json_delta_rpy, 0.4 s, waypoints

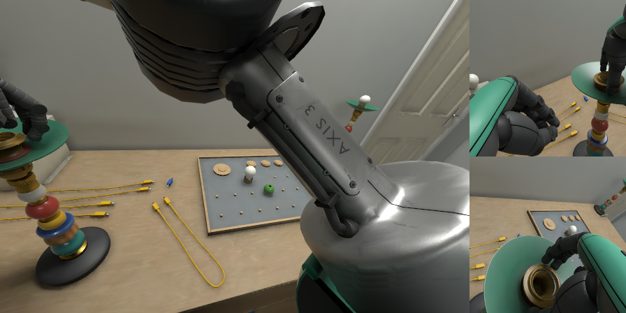R 524 45 317, 7 -5 -100, 27 -96 7, 59, tips 15 9 124, 24 83 125, 6 83 125, -10 40 63, -22 39 57. L 565 209 317, -23 -57 -79, -73 63 -25, 0, tips 14 -42 123, 21 -52 125, 4 -52 125, -12 -51 122, -28 -53 109. Base. Head -41 24. Camera 173 -60 473, 58 -60 -55, -64 -76 15

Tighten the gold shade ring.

{"right": {"position": {"x": 0.7, "y": -0.8, "z": 4.8}, "rotation": {"roll": 0.6, "pitch": 2.2, "yaw": 4.0}, "grip": 0.52, "thumb": {"thumb_x": -0.1, "thumb_y": 6.1, "thumb_z": 0.0}, "index": {"index_x": -0.7, "index_y": -5.0, "index_z": 0.0}, "middle": {"middle_x": 0.0, "middle_y": -4.8, "middle_z": 0.0}, "ring": {"ring_x": 0.0, "ring_y": 0.1, "ring_z": 1.1}, "little": {"little_x": 1.0, "little_y": 0.0, "little_z": 2.7}}, "left": {"position": {"x": -0.1, "y": 0.0, "z": -0.5}, "rotation": {"roll": 0.0, "pitch": -0.8, "yaw": 0.3}, "thumb": {"thumb_x": 1.3, "thumb_y": -3.2, "thumb_z": -1.1}, "index": {"index_x": 0.3, "index_y": 2.1, "index_z": -0.6}, "middle": {"middle_x": -0.1, "middle_y": -0.2, "middle_z": -0.1}, "ring": {"ring_x": 0.0, "ring_y": -0.9, "ring_z": 0.1}, "little": {"little_x": 0.1, "little_y": 0.0, "little_z": 0.0}}, "base": {"forward": -0.1, "left": 0.4, "turn_left": 0.0}}
